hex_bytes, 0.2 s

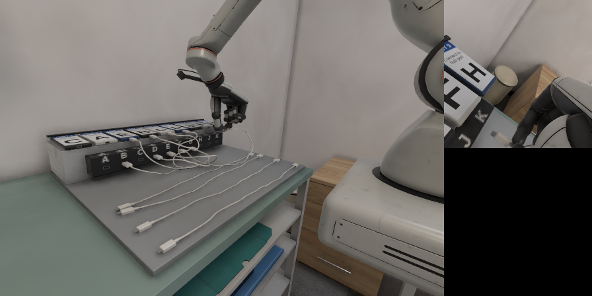R 19 157 790, 6 100 4, 63 -7 77, 0, tips 22 54 154, 27 71 157, 10 62 95, -14 59 84, -31 58 76. Base. Camera 254, 1 27 96, 100 -5 0

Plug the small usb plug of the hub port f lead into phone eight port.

8057FF7FF7F17FD800FFF80A81C7F380A7F380080180F7E27FF8017F27FD8057F4800800800
